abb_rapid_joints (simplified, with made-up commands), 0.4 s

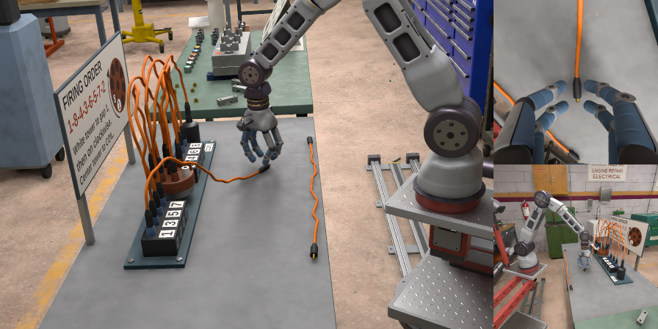R joints 77 26 112 -1 43 15, 419 -491 49, -2 1 -100, -3 -100 0, 25, tips 19 -20 147, 18 20 147, -18 20 147, -18 -20 146. Torso joints 307. Base. Camera 1684 408 773, -72 -54 -43, -57 82 -8
MoveAbsJ [77.3,25.9,111.7,-1.2,42.8,15.5], v10, fine, tool0;
g_MoveTo 24.6;
Set_thumb [18.6,-20.4,146.6];
Set_index [18.4,20.2,146.5];
Set_middle [-18.4,20.3,146.5];
Set_ring [-18.4,-20.1,146.2];
Set_torso [306.9];
Set_base [0.0,0.0,0.0];

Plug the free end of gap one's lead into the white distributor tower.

MoveAbsJ [76.5,29.2,112.2,-2.0,39.1,16.7], v80, fine, tool0;
g_MoveTo 24.4;
Set_thumb [18.6,-20.3,146.5];
Set_index [18.4,20.8,146.1];
Set_middle [-18.4,20.2,146.6];
Set_ring [-18.4,-20.7,146.2];
Set_base [-0.1,-0.2,0.0];
